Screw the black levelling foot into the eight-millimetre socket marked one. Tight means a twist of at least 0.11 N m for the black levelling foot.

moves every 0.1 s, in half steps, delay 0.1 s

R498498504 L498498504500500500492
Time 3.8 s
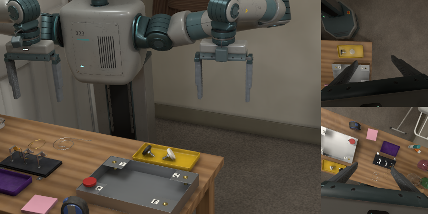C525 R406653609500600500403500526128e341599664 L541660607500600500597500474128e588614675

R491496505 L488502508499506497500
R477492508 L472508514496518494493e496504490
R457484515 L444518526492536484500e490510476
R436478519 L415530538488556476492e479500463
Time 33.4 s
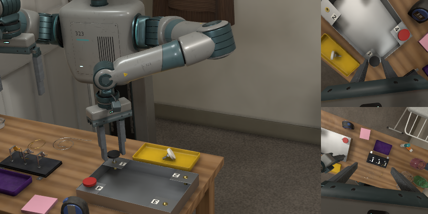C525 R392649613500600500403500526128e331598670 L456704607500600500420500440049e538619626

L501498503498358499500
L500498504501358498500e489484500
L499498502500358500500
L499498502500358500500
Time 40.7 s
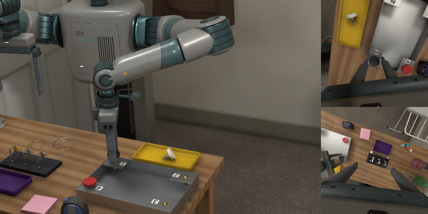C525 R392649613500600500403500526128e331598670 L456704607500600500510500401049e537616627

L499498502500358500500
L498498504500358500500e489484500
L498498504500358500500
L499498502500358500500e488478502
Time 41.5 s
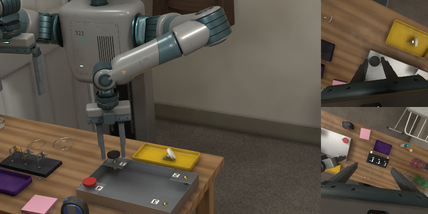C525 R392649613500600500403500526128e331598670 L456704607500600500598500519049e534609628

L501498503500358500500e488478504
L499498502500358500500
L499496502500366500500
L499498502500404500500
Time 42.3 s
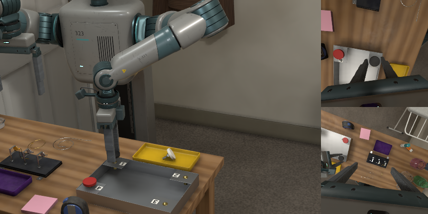C525 R392649613500600500403500526128e331598670 L456704607500600500512500599049e532603629

hold
L499498502499546497488e495504496
L499498502499592497500
L499498502498628499500e503522493
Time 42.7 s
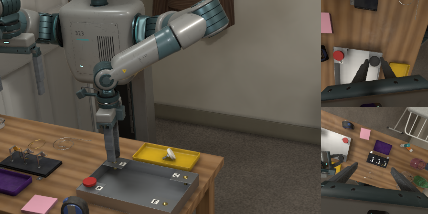C525 R392649613500600500403500526128e331598670 L456704607500600500524500597040e532603629

L499498502500640500500
L499498502500642500500
L499498502500644500500e505524493
L499498502500642500500
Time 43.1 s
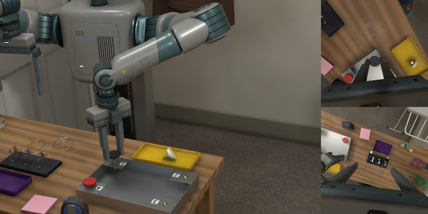C525 R392649613500600500403500526128e331598670 L456704607500600500586500551039e534607628

L498498504501642498500
L499498502501642498500
L499498502500644500500e505526493
L499498502500644500500
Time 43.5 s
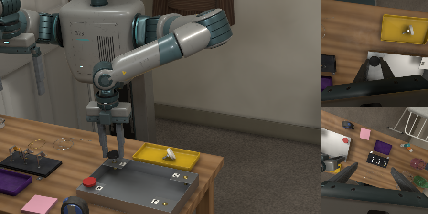C525 R392649613500600500403500526128e331598670 L456704607500600500596500471039e535611627

L499498502500644500500e500516496
L499498502500642500500
L499498502500642500500
L499498502500642500500e502522494
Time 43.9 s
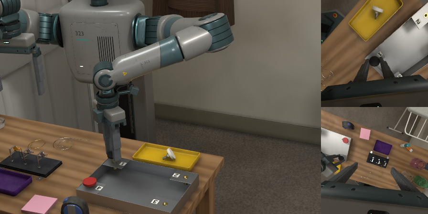C525 R392649613500600500403500526128e331598670 L456704607500600500542500409039e536614627

L499498502500642500500
L499498502500642500500e500514496
L499498502500644500500
L499498502500644500500
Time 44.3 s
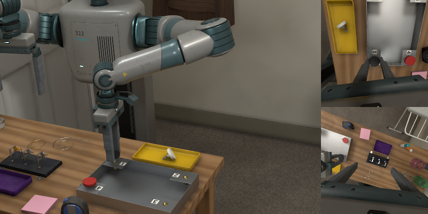C525 R392649613500600500403500526128e331598670 L456704607500600500462500407039e537617626

L499498502500644500500e502518496
L499498502500642500500
L499498502500642500500e497512497
L499498502500642500500
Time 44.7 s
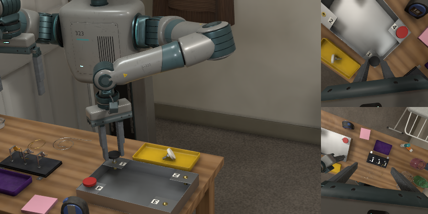C525 R392649613500600500403500526128e331598670 L456704607500600500406500466039e538620626

L499498502500642500500
L499498502500644500500e497512497
L499498502500644500500
L499498502500644500500
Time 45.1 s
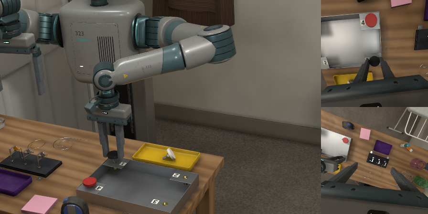C525 R392649613500600500403500526128e331598670 L456704607500600500411500547039e538622626

L499498502500634500500e497512497
L499498502500596500500
L499498502500552500500
hold
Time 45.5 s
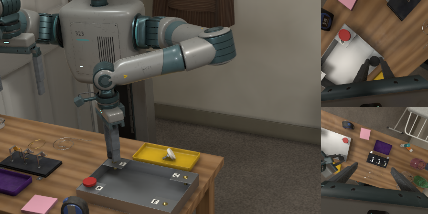C525 R392649613500600500403500526128e331598670 L456704607500600500462500593039e538624626

hold
hold
hold
L499498502498454499510
L499498502498408499500
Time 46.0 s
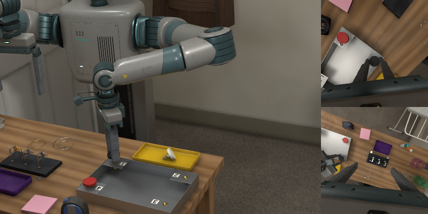C525 R392649613500600500403500526128e331598670 L456704607500600500466500594039e538624626

L499498502500372500500e494490500
L498498504500360500500
L498496504500358500500
L498498504498356499500e494488500
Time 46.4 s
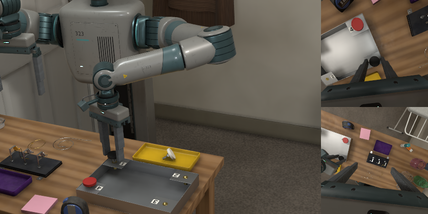C525 R392649613500600500403500526128e331598670 L456704607500600500418500558049e538623626

L499498502498356499500
L499498502498356499500e496486500
L501498503500358500500
L499498502500358500500e496486500
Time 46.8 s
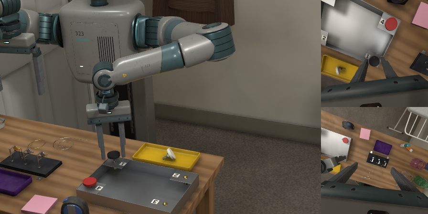C525 R392649613500600500403500526128e331598670 L456704608500600500402500478049e537621626

L499498502500358500500
L499498502500358500500e493484501
L499498502498358499500
L499496502498356499500
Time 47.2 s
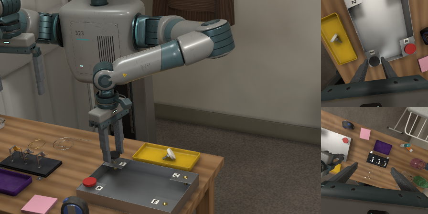C525 R392649613500600500403500526128e331598670 L456705607500600500450500413049e537618626

L499496502498356499500e493484501
L499496502499356502500
L499498502499358502500e493484501
L501498503500358500500
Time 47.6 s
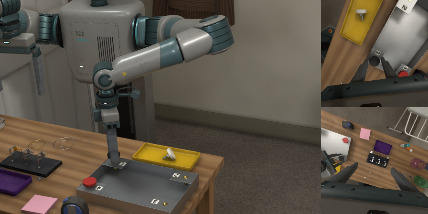C525 R392649613500600500403500526128e331598670 L456704607500600500531499405049e536615627

L499498502500358500500e487478501
L498498504500358500500
L498498504500358500500
L499498502500356500500e490482502
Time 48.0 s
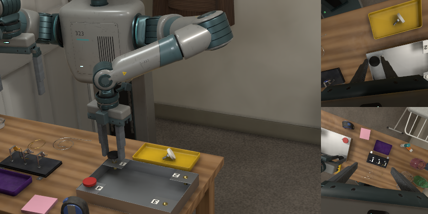C525 R392649613500600500403500526128e331598670 L456704607500600500591500458049e535612627

L499498502500356500500
L501498503500356500500e488478504
L499496502499358502500
L499498502499358502500e488476504
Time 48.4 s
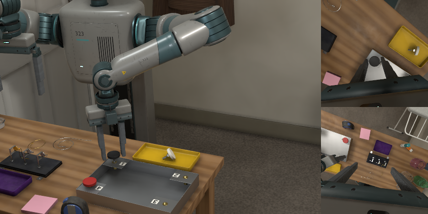C525 R392649613500600500403500526128e331598670 L456704607500600500592500540049e534609628

L499498502500358500500
L499498502500364500500
L499498502500404500500
L499498502498448499500
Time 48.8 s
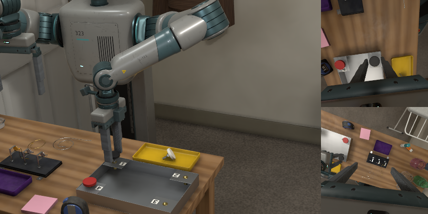C525 R392649613500600500403500526128e331598670 L456704607500600500533500594049e532604629

hold
hold
hold
hold
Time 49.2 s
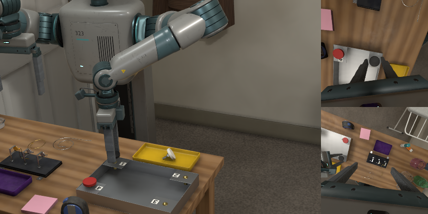C525 R392649613500600500403500526128e331598670 L456704607500600500511500599049e532603629

L499498502500546500488e502510496
L499498502500592500500
L501498503500630500500e509526493
L499498502500640500500
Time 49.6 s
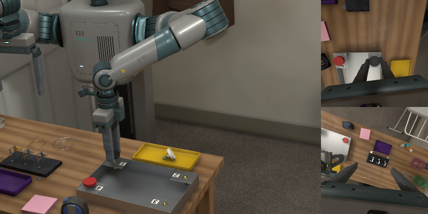C525 R392649613500600500403500526128e331598670 L456704607500600500541500591039e532604629

L499498502500642500500e505524493
L499498502500642500500
L499498502500644500500
L499498502501644498500e505524493
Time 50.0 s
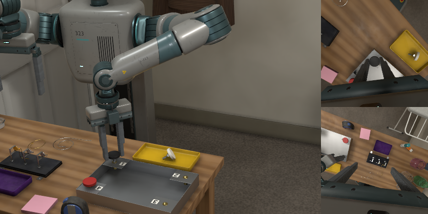C525 R392649613500600500403500526128e331598670 L456704608500600499595500532039e534608628

L499498502501644498500
L499498502500642500500
L499498502500642500500e502522494
L499498502500644500500
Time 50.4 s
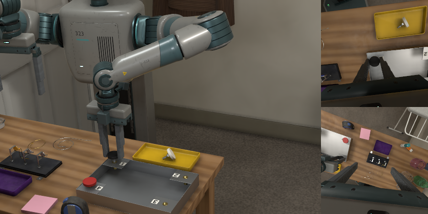C525 R392649613500600500403500526128e331598670 L456704608500600500587500452039e536613627

L499498502500644500500e498516495
L499498502500644500500
L499498502500642500500
L499498502500642500500e500516496
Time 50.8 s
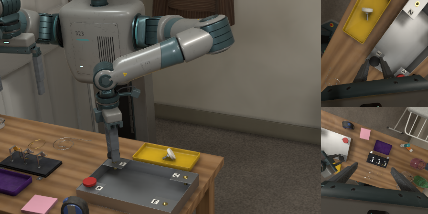C525 R392649613500600500403500526128e331598670 L456704607500600500523500403039e537615627

L499498502500642500500
L498498504500644500500
L498498504500644500500e500518496
L498498504500644500500
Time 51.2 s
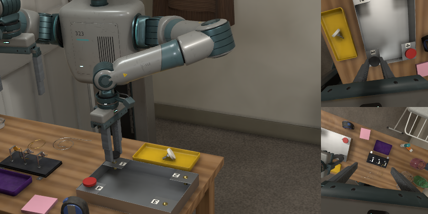C525 R392649613500600500403500526128e331598670 L456705607500600500443500418039e537618626

L498498504500644500500
L498498504500644500500e500516496
L498498504500642500500
L498498504500642500500
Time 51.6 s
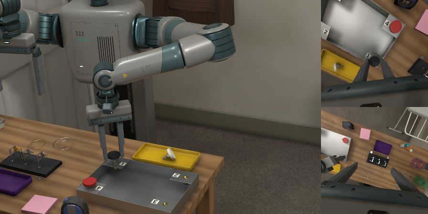C525 R392649613500600500403500526128e331598670 L456705607500600500401500487039e538621626

L498498504500642500500e499512497
L498498504500644500500
L498498504500644500500
L499498502501636498500e495512496
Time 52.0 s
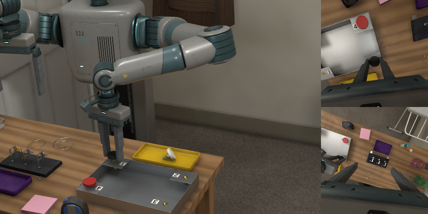C525 R392649613500600500403500526128e331598670 L456705607500600500423500564039e538623626

L501498503501596498500
L501498503500552500500
hold
hold
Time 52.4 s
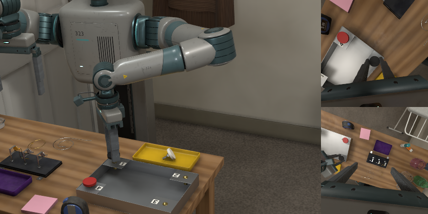C525 R392649613500600500403500526128e331598670 L456705607500600500466500594039e538624625

hold
hold
L499498502501454498510
L499498502500408500500
L499498502500372500500e492490499
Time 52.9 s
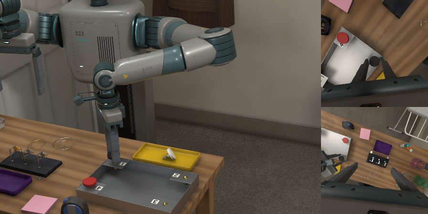C525 R392649613500600500403500526128e331598670 L456705607500600500462500593049e539624626

L498498504500360500500
L498498504500358500500
L498498504500356500500e494488500
L499498502500356500500
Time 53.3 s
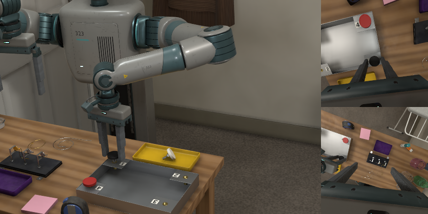C525 R392649613500600500403500526128e331598670 L456705608500600500408500540049e538623626

L499496502498358499500
L499498502498358499500e489484500
L499498502500358500500
L499498502500356500500
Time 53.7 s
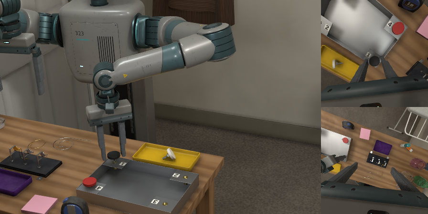C525 R392649613500600500403500526128e331598670 L456705608500600500409500460049e538621626

L499496502500356500500e496488500
L499498502500356500500
L499498502500358500500e491482501
L501498503500358500500
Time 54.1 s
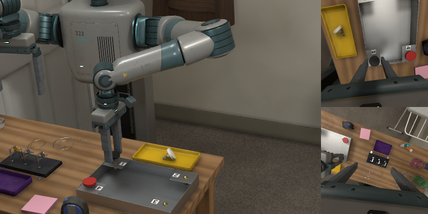C525 R392649613500600500403500526128e331598670 L456705607500600500469500405049e537618626

L499498502500358500500
L499498502500358500500e491484501
L499498502500356500500
L499498502500356500500e488480502
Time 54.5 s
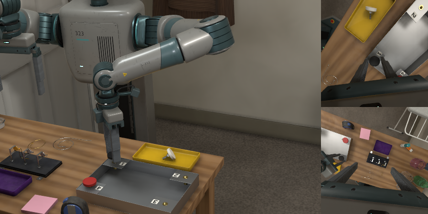C525 R392649613500600500403500526128e331598670 L456705608500600500549500413049e536615627

L498496504500356500500
L500498504500358500500e488482502
L499498502500358500500
L499498502500358500500e488480502
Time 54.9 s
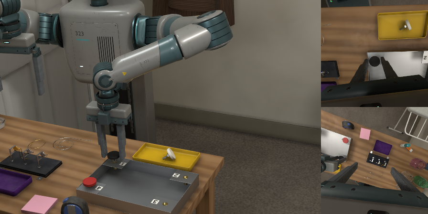C525 R392649613500600500403500526128e331598670 L456705608500600500598500478049e535612627

L499498502500356500500
L499498502500356500500e488478504
L499498502500358500500
L499498502500358500500
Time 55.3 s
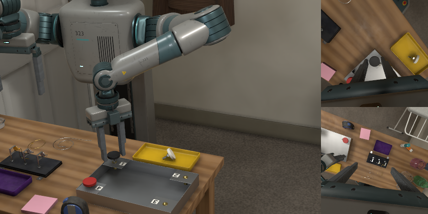C525 R392649613500600500403500526128e331598670 L456705608500600500582500557049e534608628

L499496502498366499500e486476503
L501496503498404499500
L501498503500448500500
hold
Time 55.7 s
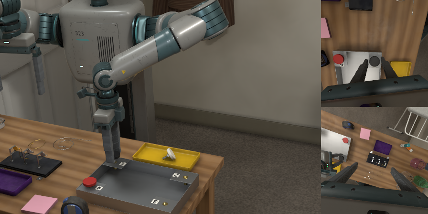C525 R392649613500600500403500526128e331598670 L456705607500600500520500598049e532604629

hold
L499498502
hold
L498498504498524499488
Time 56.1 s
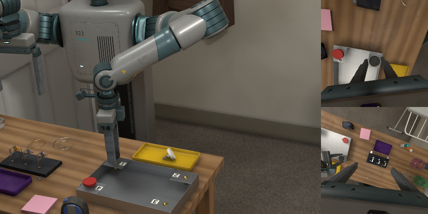C525 R392649613500600500403500526128e331598670 L456705607500600500512499599049e532604629

L499498502498568499500
L499498502498610499500e505522493
L499498502500634500500
L499498502500640500500e507524494
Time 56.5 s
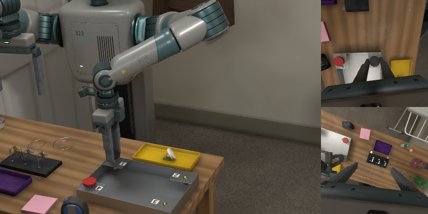C525 R392649613500600500403500526128e331598670 L456705608500600500541500591039e533606628

L499498502500642500500
L499498502500642500500e507524494
L499498502500644500500
L499498502500644500500e502520494
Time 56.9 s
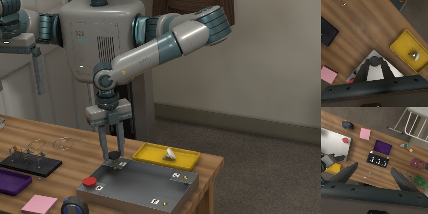C525 R392649613500600500403500526128e331598670 L456705608500600500595500532039e534610628

L499498502500644500500
L499498502500642500500
L499498502500642500500e502522494
L499498502500642500500
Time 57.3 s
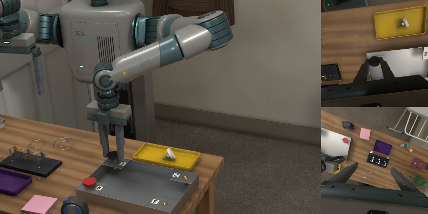C525 R392649613500600500403500526128e331598670 L456705608500600500587500451039e536613627

L499498502500642500500
L499498502500642500500e500516496
L499498502500644500500
L499498502500644500500
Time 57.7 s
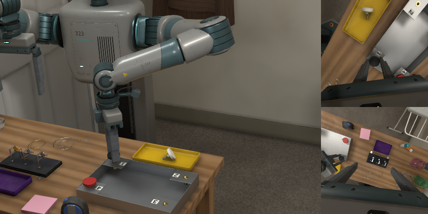C525 R392649613500600500403500526128e331598670 L456705607500600500523500403039e537616627

L499498502500644500500e500518496
L499498502500642500500
L499498502500642500500
L499498502500642500500e500516496
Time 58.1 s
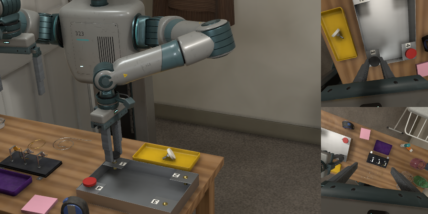C525 R392649613500600500403500526128e331598670 L456705607500600500443500418039e537619626

L498498504500642500500
L498498504500644500500
L498498504500644500500e497512497
L498498504500644500500
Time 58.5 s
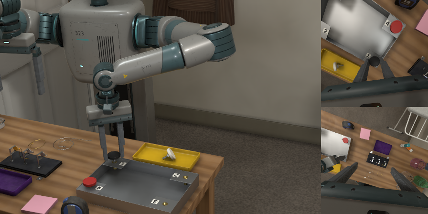C525 R392649613500600500403500526128e331598670 L456705607500600500401500486039e538622626

L499498502500642500500
L499498502500642500500e497512497
L499498502500642500500
L499498502500618500500
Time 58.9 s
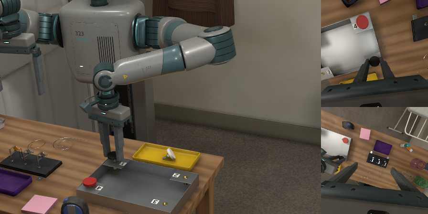C525 R392649613500600500403500526128e331598670 L456705607500600500423500564039e538624626

L499498502500574500500
hold
hold
hold
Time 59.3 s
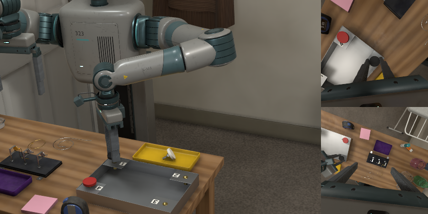C525 R392649613500600500403500526128e331598670 L456705607500600500465500594039e539625625

hold
L499498502500454500510
L499498502500408500500e496488500
L499498502500372500500
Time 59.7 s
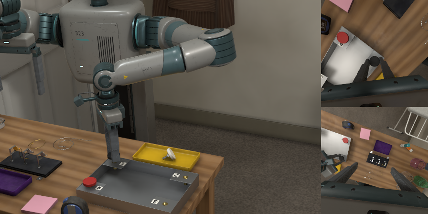C525 R392649613500600500403500526128e331598670 L456705607500600500461500592049e539625625

L498498504498360499500
L500498504498358499500e494490500
L500498504500358500500
L499498502500358500500e496488500
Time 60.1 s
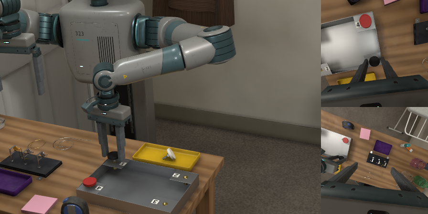C525 R392649613500600500403500526128e331598670 L456705608500600500408500539049e538623626

L499496502500358500500
L499498502500358500500e494488500
L499498502500356500500
L499498502500356500500e489484500
